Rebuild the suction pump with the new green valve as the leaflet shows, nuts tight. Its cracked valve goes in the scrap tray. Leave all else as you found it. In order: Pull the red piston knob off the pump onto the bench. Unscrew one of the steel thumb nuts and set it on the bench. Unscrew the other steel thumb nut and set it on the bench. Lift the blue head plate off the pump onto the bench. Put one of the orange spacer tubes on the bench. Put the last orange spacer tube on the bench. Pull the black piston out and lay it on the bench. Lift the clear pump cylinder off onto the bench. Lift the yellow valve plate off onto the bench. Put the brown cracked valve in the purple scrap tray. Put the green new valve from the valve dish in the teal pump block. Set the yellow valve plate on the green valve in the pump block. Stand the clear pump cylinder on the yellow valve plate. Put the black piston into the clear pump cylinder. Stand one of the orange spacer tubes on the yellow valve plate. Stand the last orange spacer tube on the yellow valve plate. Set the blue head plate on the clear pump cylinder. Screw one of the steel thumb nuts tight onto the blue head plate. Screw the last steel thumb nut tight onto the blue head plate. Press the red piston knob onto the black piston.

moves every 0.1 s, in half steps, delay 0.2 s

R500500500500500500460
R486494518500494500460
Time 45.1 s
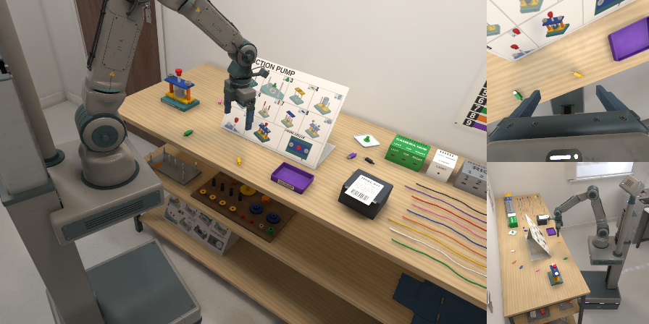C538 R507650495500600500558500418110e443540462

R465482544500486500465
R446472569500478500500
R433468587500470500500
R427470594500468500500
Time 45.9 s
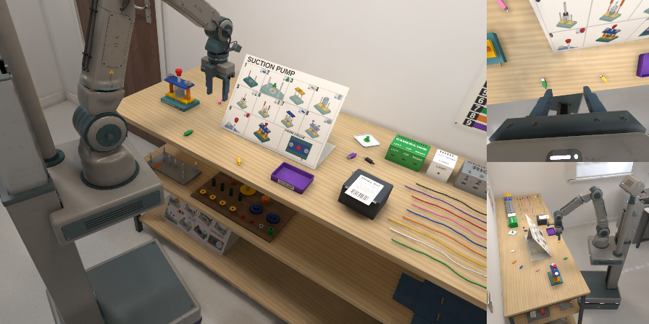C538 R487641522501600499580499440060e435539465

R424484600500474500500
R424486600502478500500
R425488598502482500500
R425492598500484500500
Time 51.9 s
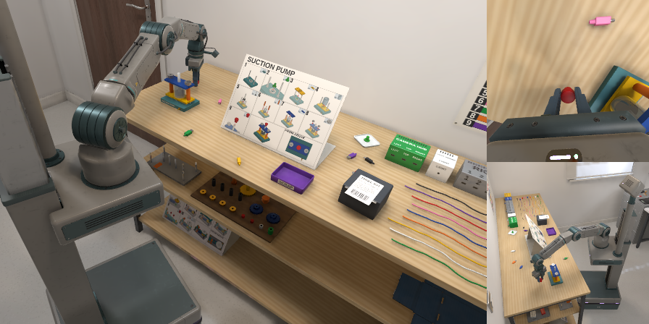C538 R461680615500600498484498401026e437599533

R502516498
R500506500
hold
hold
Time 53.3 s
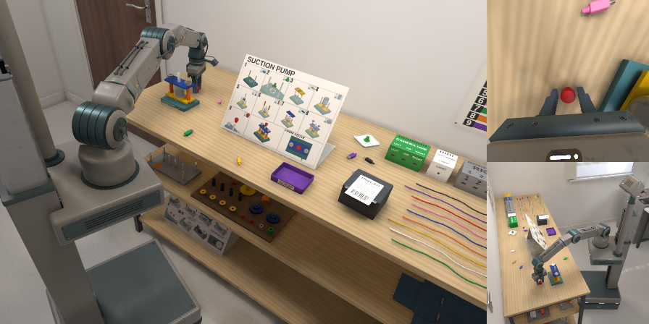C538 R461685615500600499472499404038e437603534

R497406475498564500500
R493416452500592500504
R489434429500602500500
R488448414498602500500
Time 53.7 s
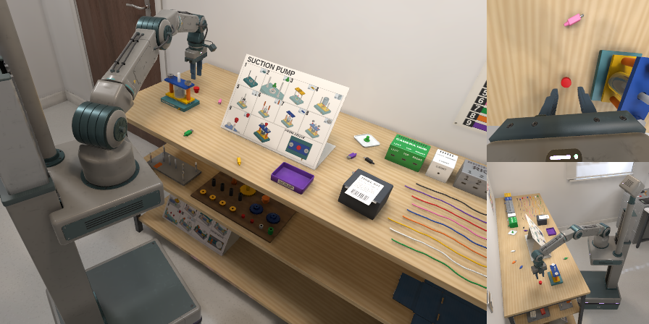C538 R461666613500600499448499415038e435592531

R488456410498598500500
R488456410498596500500
R487460416498594500500
R489470427498588500500
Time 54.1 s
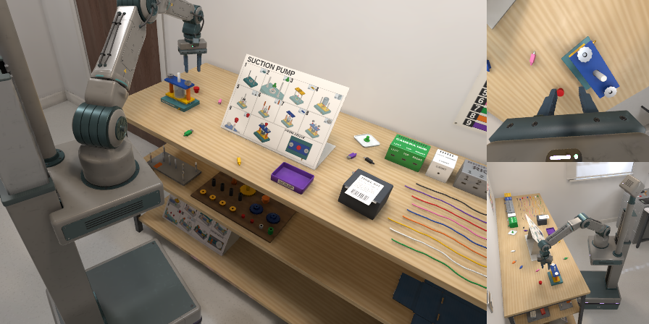C538 R458654596499600499404499474042e426569518

R495492452498564500500e466474475
R498508477498538500500e463500501
R499514494498518500500e469510513
R498508498498508500500e482508511
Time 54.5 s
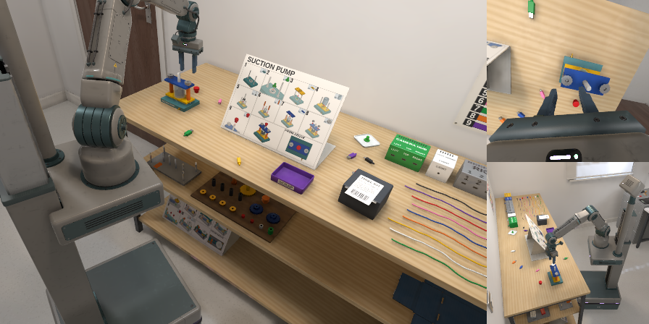C538 R456648581499600500406499534042e418557508

hold
hold
hold
R500528500e487514514
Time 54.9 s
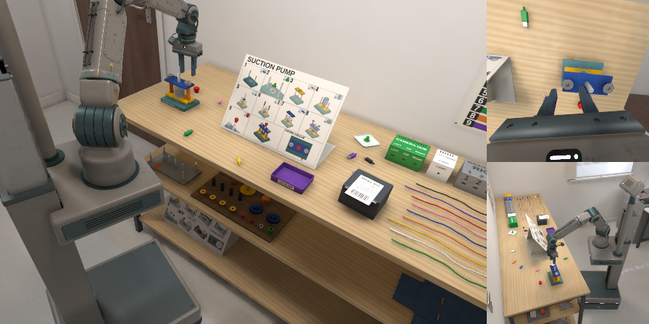C538 R456650580499600499410500543042e414559510

R500554498e476526528
R500556500e474528528
R500540498
R501522496
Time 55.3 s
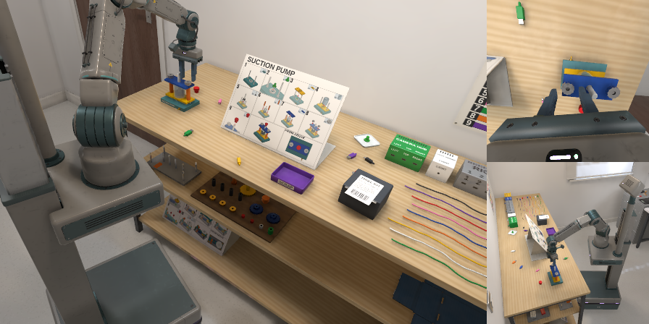C538 R456657580499600498410500543042e412562513

R500510498
R500504500
hold
R502500500500500500460
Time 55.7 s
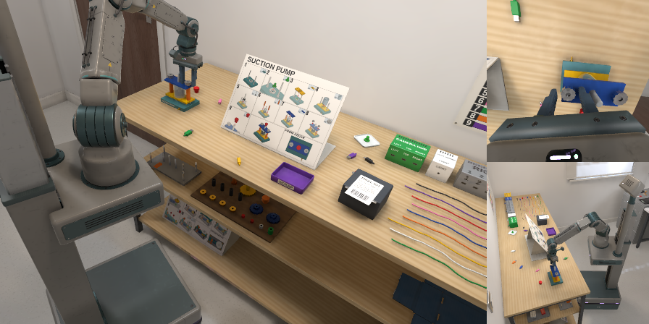C538 R456662579499600499410500543042e410564515

R502500500500500500460
R500500500500500500463
hold
hold
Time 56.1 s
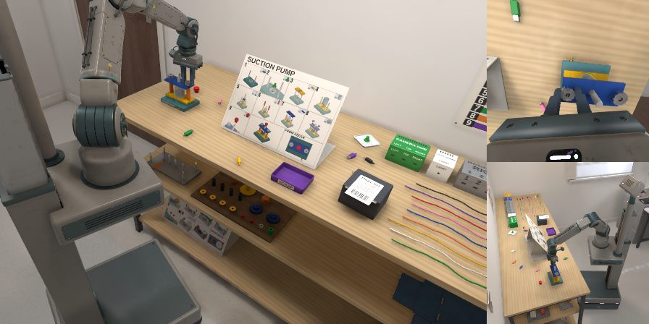C538 R456662580499600499410500543026e410564516

hold
R500500498500452500500
R500500498500404500500
R500500498502386500500
R500500498502386502500
R500500498500384502500
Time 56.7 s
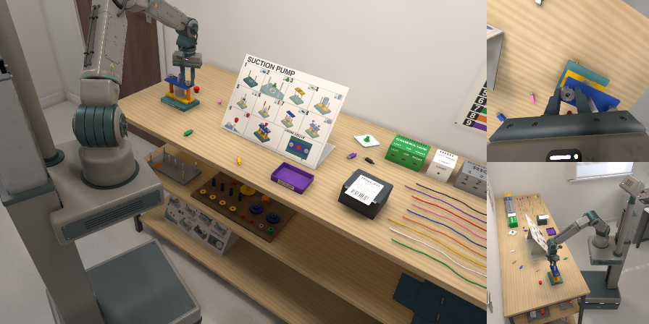C538 R456662580500600498400500499026e413563514

R501500496500384502500
R501500496502384502500
R501500496500384502500
R501500496500384502500
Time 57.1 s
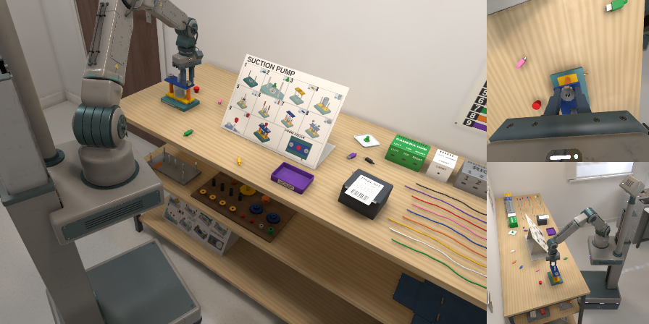C538 R455662580500600499436499423026e419560512

R501500496500384502500
R503500496500386502500
R503500496500386502500
R503502496500384500500
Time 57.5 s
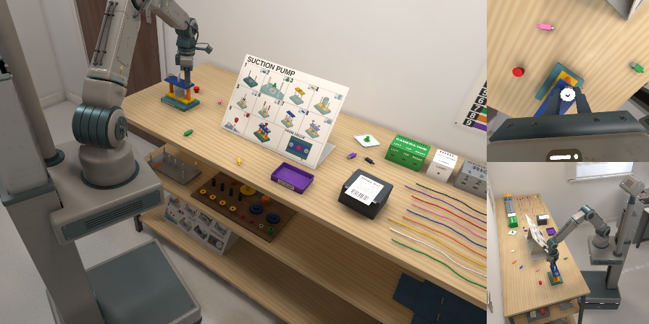C538 R455662579500600499518499402026e427559509

R503502496500384500500
R505502497500384502500
R505502497500384502500
R505502497500384502500
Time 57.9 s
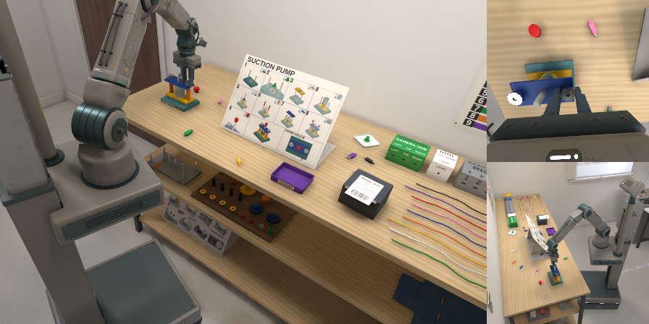C538 R456662579500600499586499450026e433559507

R504502499502386502500
R504502499502386502500
R504502499500384502500
R504502499500384502500
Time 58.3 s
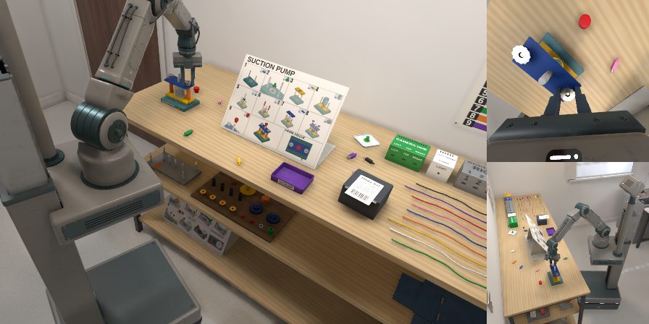C538 R456662579500600499594500533026e441559505

R504502499500384502500
R502502498500384502500
R502502498500384502500
R502502500500386502500
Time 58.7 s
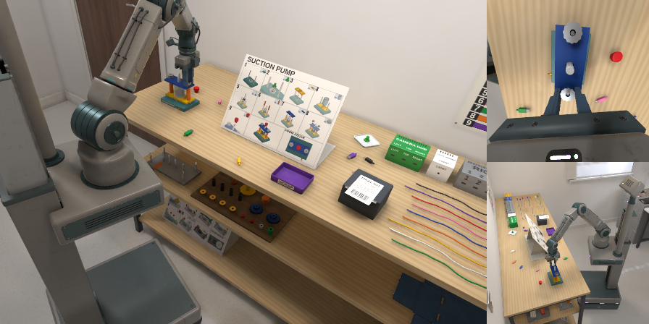C538 R456662579500600499536501593026e448561503

R502502498500386502500
R502502498500384502500
R502504498500384502500
R500504498500384502500
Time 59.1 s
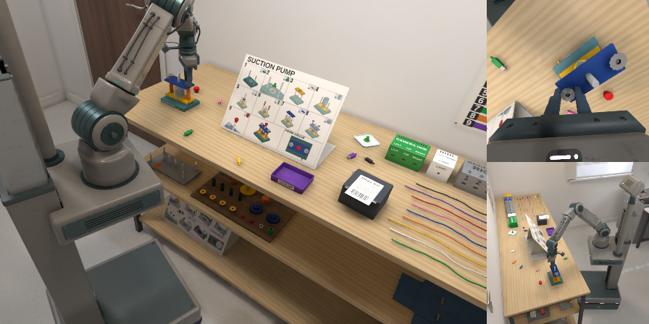C538 R456662580500600499452501588026e455564501

R500504498500392502500
R500504498500432502500
hold
hold
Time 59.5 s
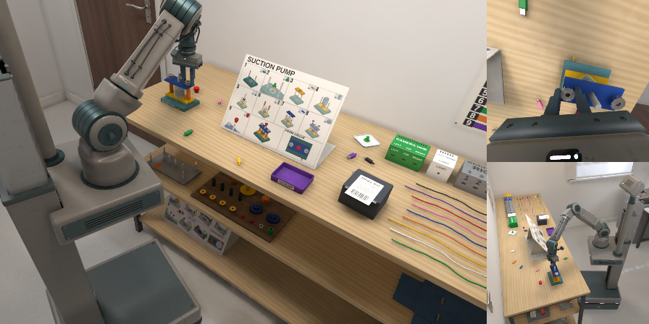C538 R456662580500600499404501526026e462568500

hold
R500500500500500500500
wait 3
R500500500500500500510
R500500500500500500509
hold
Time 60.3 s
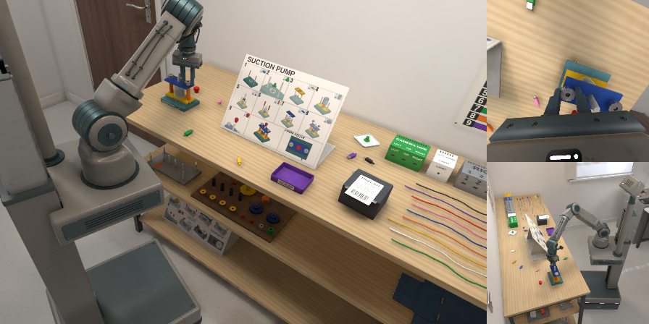C538 R456662580500600499402501522026e463569500

hold
R500500498500520500500
R500502498500564500500
R500502498500600500500
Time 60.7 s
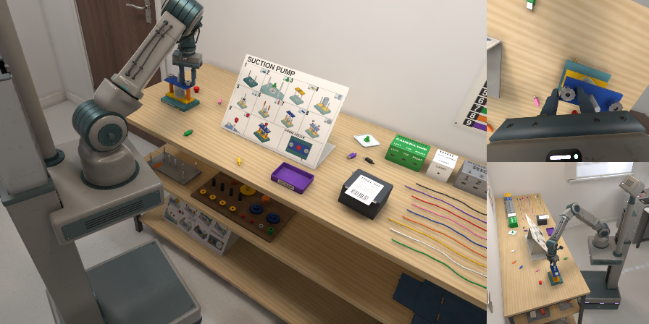C538 R456662580500600499403501523035e463569500

R500500498500614500500
R502500498500616500500
R500500500498616498500
R500498500498614498500
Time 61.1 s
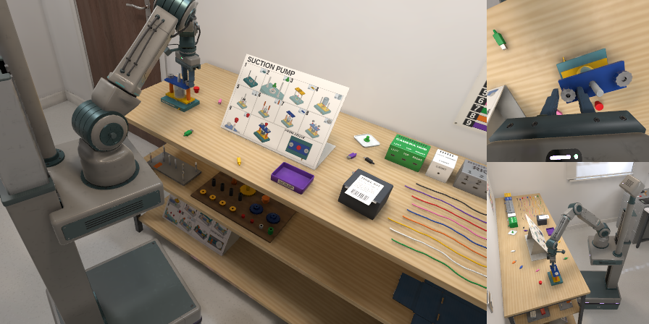C538 R456662579499600499443501582035e458565501

R500498500500614498500
R500498500500616500500
R500500500498616500500
R500500500498616500500
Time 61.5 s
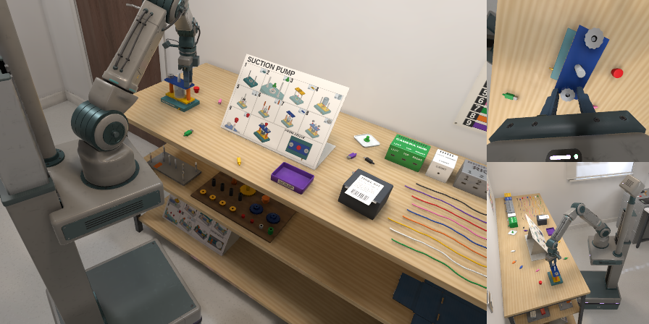C538 R456662579500600499526501597035e451562502

R500500500500616498500
R500500498500614498500
R500498498498614500500
R500498500498616500500
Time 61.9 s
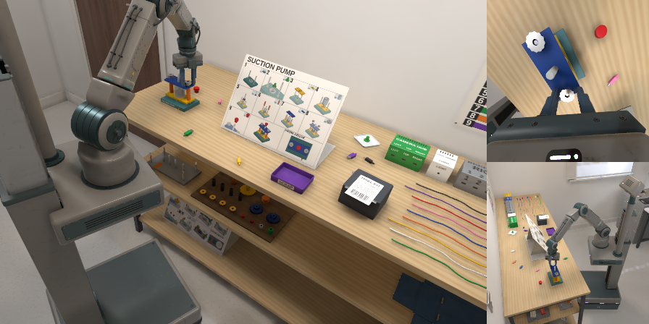C538 R456662579500600499590500543035e443560504

R500500500498616500500
R500500500500616498500
R500500500500614498500
R500498500498614500500
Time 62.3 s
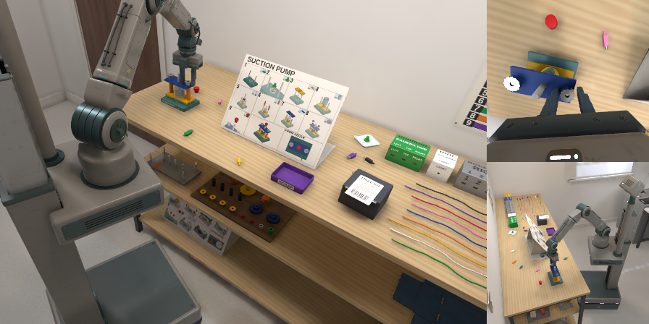C538 R456662579499600499591500459035e437559506

R500500500498616500500
R500500500500616498500
R498500498500616498500
R500498498500614500500
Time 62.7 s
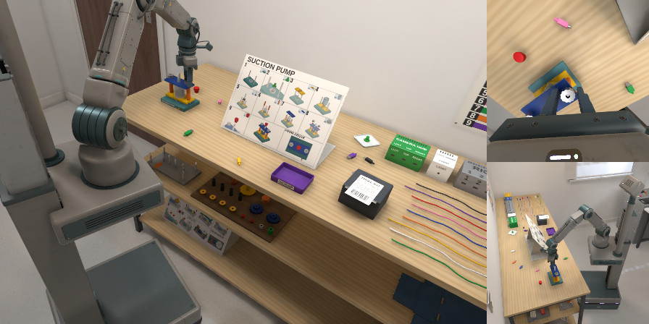C538 R456662579500600499527499404035e430559508

R500500500498614500500
R500500500498616500500
R500500500500616498500
R502498498500616498500
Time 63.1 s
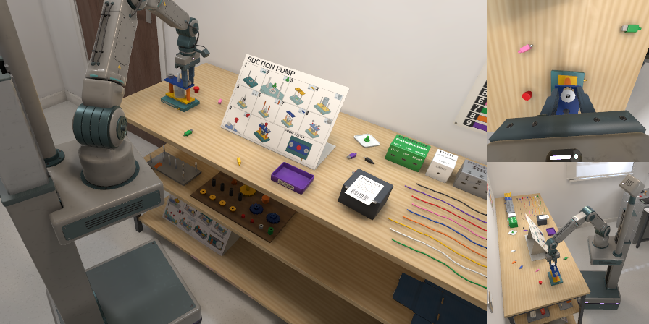C538 R456661579500600498445498417035e423560510

R500500500498614500500
R500500500498614500500
R500500500498616498500
R500498498500598498500
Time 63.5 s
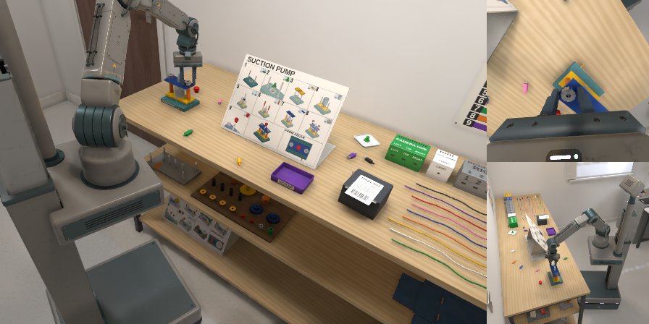C538 R456661579499600498401499488035e416561513

R500500500500552500500
R500500500500516500500
hold
hold
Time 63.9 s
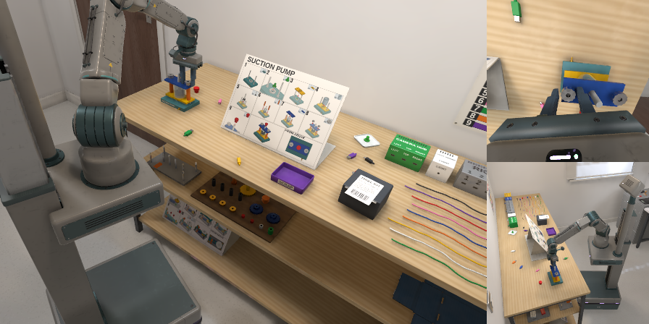C538 R456661579499600499410500543035e411563515

R500500498500498500465
R502502498500492500500
R502500500500452500500
R502500498500408500500
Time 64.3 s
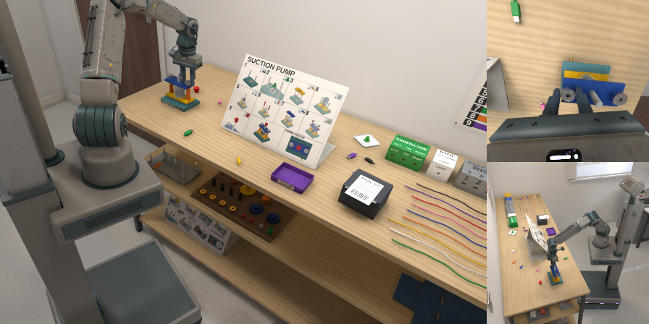C538 R456661579500600499409500542027e411563515

R502500498502388500500
R502500500502384502500
R500500500500384502500
R500500498500384502500
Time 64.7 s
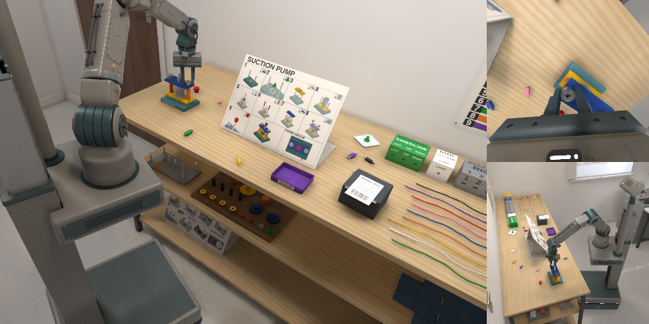C538 R456661579500600499403500477027e415561513

R500500498500384502500
R500500498500384502500
R500500498500386502500
R500500498500386502500
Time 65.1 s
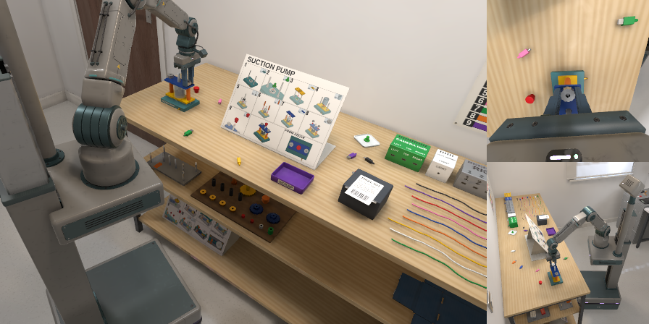C538 R456661579500600499455499411027e422560510

R500500498500384502500
R500500498500384502500
R500500498500384502500
R500500498500384502500
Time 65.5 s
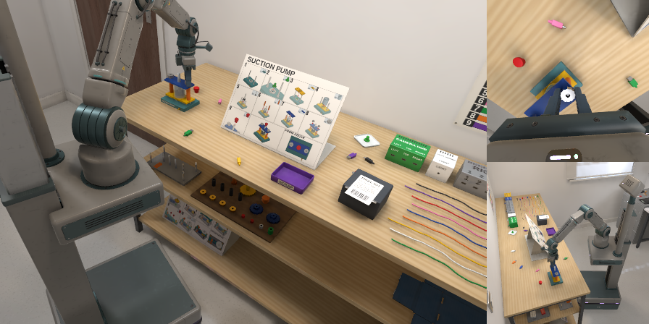C538 R456661579501600499538499408027e429559508

R500500498500384502500
R501500496500386502500
R503500496500386502500
R503502496499384504500
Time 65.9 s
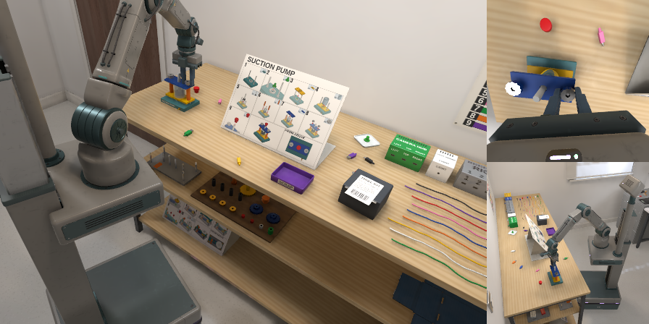C538 R456661579501600499595499470027e436559506

R503502496499384504500
R503502496500384502500
R503502496500384502500
R503502496500386502500
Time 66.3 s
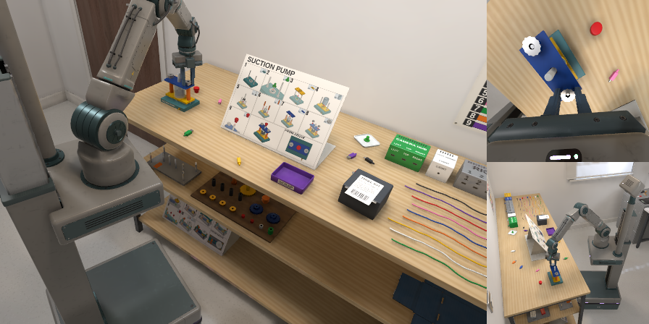C538 R456661579500600499585500553027e443560504

R503502496500386502500e527510495
R503502496500384502500
R503502496500384500500
R503502496500384500500
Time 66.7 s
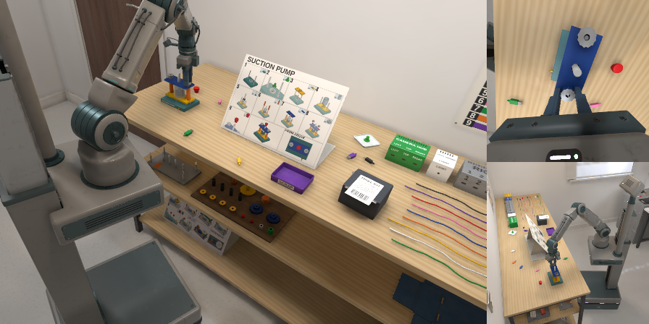C538 R456661579500600499515501599027e450561502

R503502496500384502500
R503502496500386502500
R502502498500386502500
R502502498500392502500
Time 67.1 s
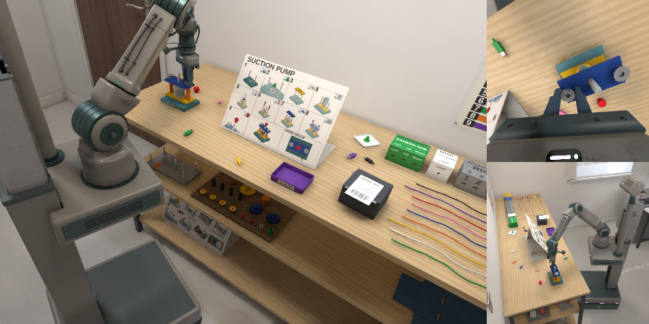C538 R456661579500600499434501575027e457564501

R502502498500432502500
R502502498500476502500
hold
hold
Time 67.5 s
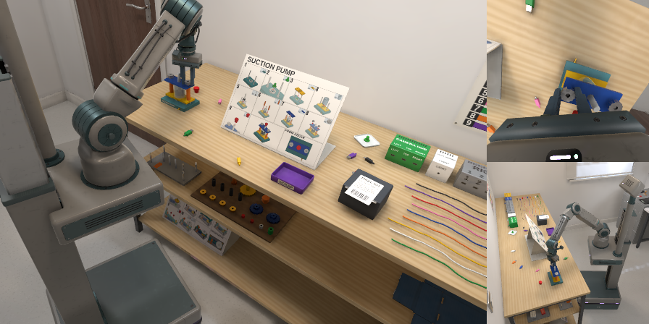C538 R456661579500600499403500522027e463568500

R502504498500502502510
R502502498500502500508
R502502498
hold
R500500500500508502500
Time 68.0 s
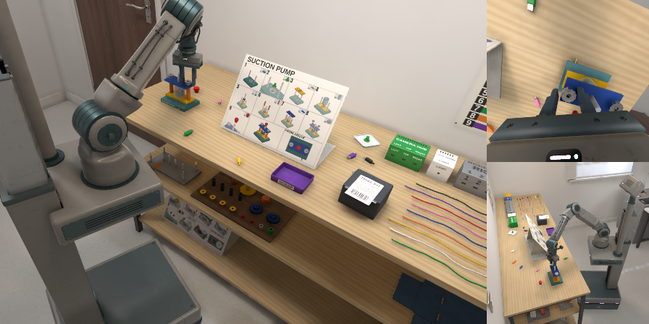C538 R456661579500600499403500522036e463568500

R500500500500548502500
R498500500500592500500
R498500500500612498500
R500498500498614498500
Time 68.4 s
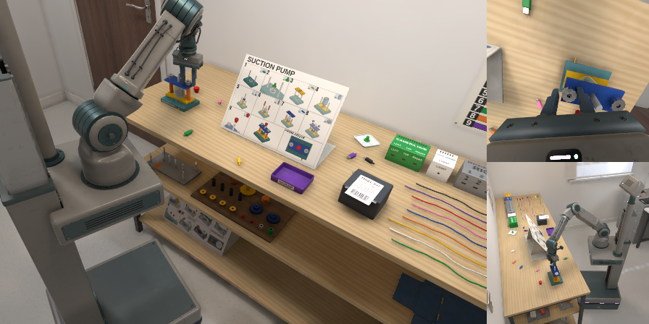C538 R456662579499600499407500537035e462568500

R500500500498616500500
R500500500500616498500
R500498498500616498500
R500498500500614500500
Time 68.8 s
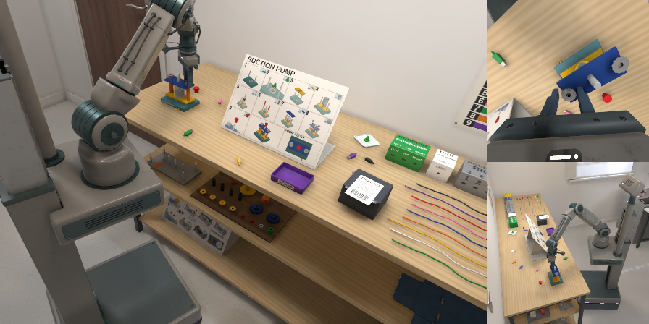C538 R456662579499600499466501594035e455564501

R500500500498614500500
R500500500498616498500
R498498500498616498500
R498498500500616500500
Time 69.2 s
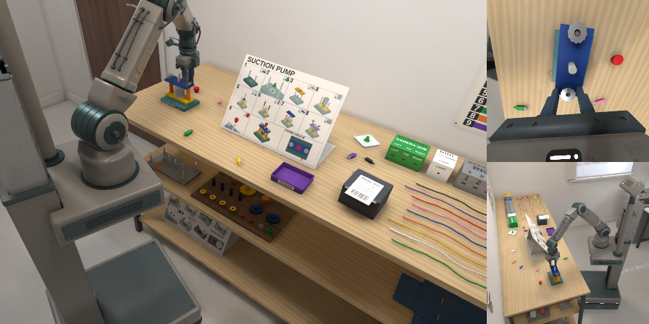C538 R456662579499600499550501587035e448561503

R500498500500616500500
R500500500498614500500
R500500500498614500500
R500500500498616498500
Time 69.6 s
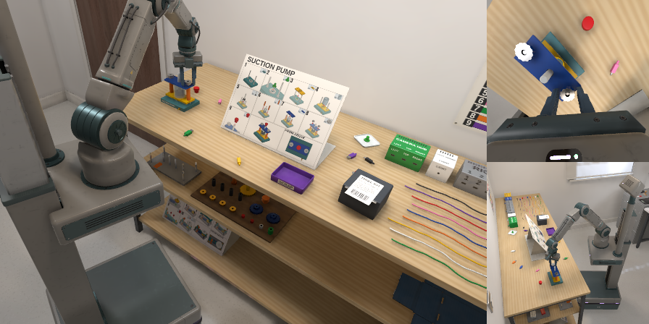C538 R456661579500600499598501518035e440559504

R500500500500616498500
R500500500500614500500
R500500500500614500500
R500498500498616500500
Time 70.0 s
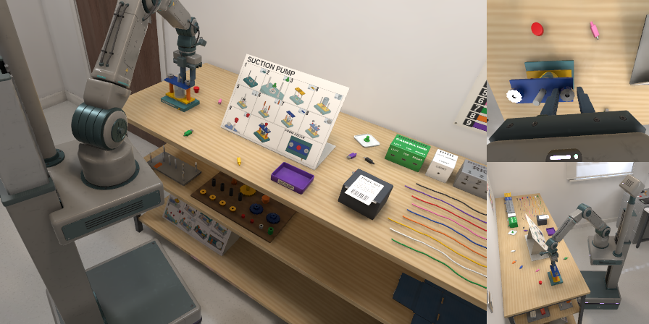C538 R456661579500600499577499437035e433559507

R500498500498616500500
R500500500498616498500
R500502498498616498500
R500500498500614498500
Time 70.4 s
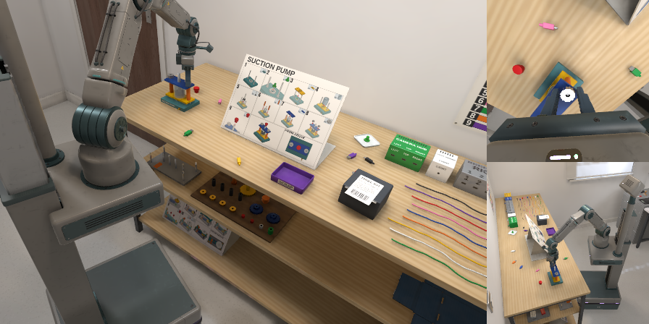C538 R456661579499600499502499400035e427559509

R500500500500614500500
R500498500500616500500
R500500500498616498500
R500500500498614498500
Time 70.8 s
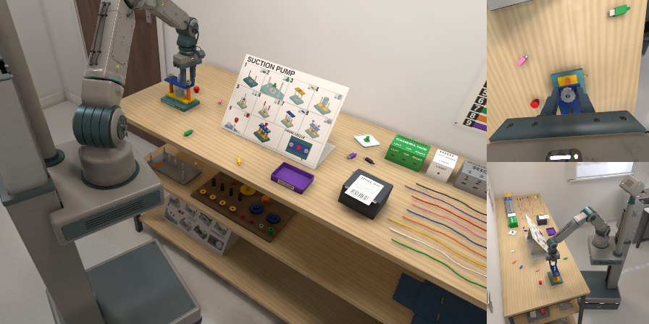C538 R456661579499600499425499434035e420560511

R500500500500614500500
R500498500500608500500
R500500498498568500500
R500500500498524498500
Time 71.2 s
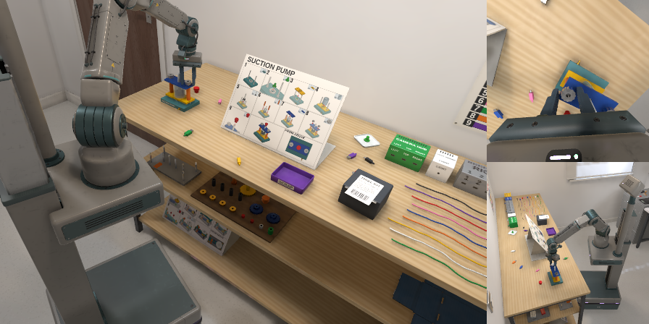C538 R456661579499600499401500514035e414562513

hold
hold
R500502500500500500465
R500502500502492500500
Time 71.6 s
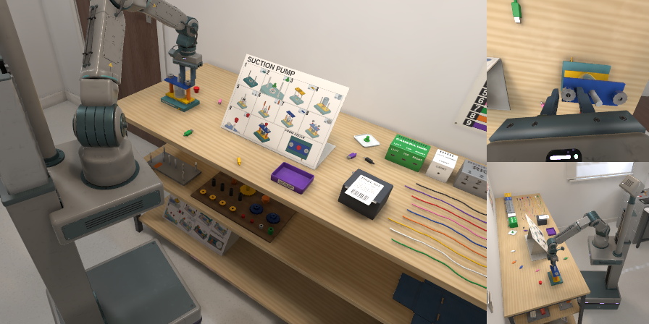C538 R456661579500600498410501543035e411563515

R502502498502452502500
R502500498500408502500
R502500498500388500500
R500500498502384500500
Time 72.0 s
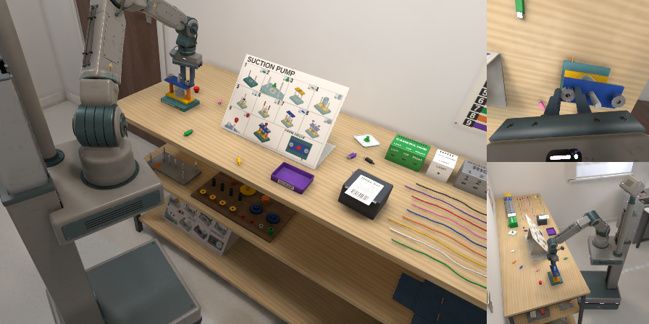C538 R456661579500600499404500530026e412563514

R500500498500384502500
R500500498500384502500
R500500498500384502500
R500500498500384502500
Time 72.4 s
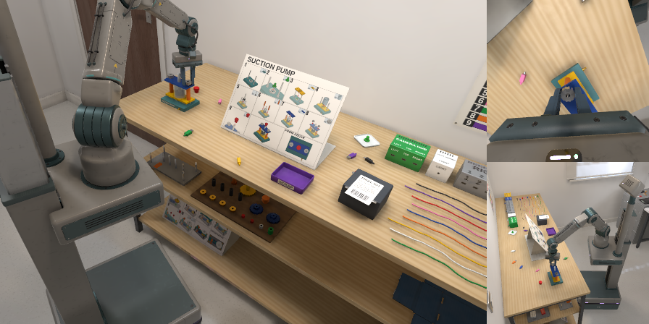C538 R456661579500600499415499448026e419560511

R500500498500384502500
R500500498500384502500
R500500498500384502500
R500500498500384502500
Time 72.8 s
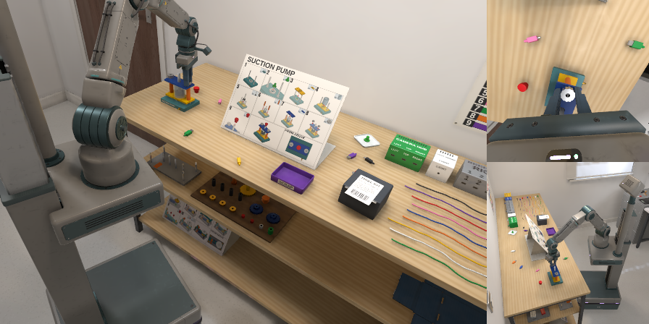C538 R456661579500600499485499401026e426559509

R500500498500384502500
R502500498500386502500
R502500498500386502500
R502502498500384502500
